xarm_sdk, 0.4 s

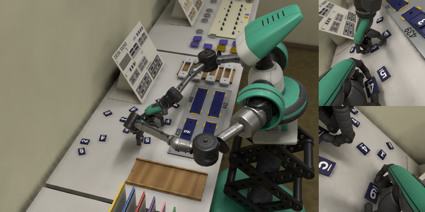R 557 108 778, -1 -1 -100, 100 1 -1, 30, tips 16 15 107, 16 78 107, 6 43 74, -10 40 66, -21 39 59. L 565 266 822, 0 0 -100, -21 98 0, 20, tips 17 -22 107, 18 -70 108, 6 -45 63, -10 -42 56, -22 -42 51. Base. Camera 118 1476 2023, 22 -76 -62, -96 -28 0
right.set_servo_cartesian([556.9, 108.0, 778.1, -179.6, 0.3, 90.3])
right.set_gripper_position(268)
right.move_thumb(15.7, 15.3, 107.3)
right.move_index(16.0, 77.8, 107.3)
right.move_middle(6.1, 43.4, 74.4)
right.move_ring(-9.7, 40.2, 66.0)
right.move_little(-21.4, 39.5, 59.4)
left.set_servo_cartesian([564.8, 265.8, 821.7, -179.9, 0.2, -168.0])
left.set_gripper_position(181)
left.move_thumb(17.1, -22.0, 106.8)
left.move_index(17.7, -70.2, 107.6)
left.move_middle(6.3, -44.7, 63.0)
left.move_ring(-10.2, -42.2, 55.9)
left.move_little(-21.7, -42.3, 50.6)
base.move(0.0, 0.0, 0.0)

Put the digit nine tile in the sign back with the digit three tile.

right.set_servo_cartesian([556.9, 107.9, 778.2, -179.6, 0.3, 90.3])
right.set_gripper_position(203)
right.move_thumb(16.7, 20.3, 106.3)
right.move_index(17.0, 72.8, 107.3)
right.move_middle(6.1, 43.4, 74.5)
right.move_ring(-9.7, 39.7, 65.6)
right.move_little(-21.4, 39.5, 59.2)
left.set_servo_cartesian([564.8, 265.9, 821.7, -179.9, 0.2, -168.0])
left.set_gripper_position(49)
left.move_thumb(17.3, -29.7, 104.2)
left.move_index(18.7, -62.1, 105.4)
left.move_middle(6.3, -44.7, 62.9)
left.move_ring(-10.3, -43.0, 55.9)
left.move_little(-21.2, -41.8, 51.3)
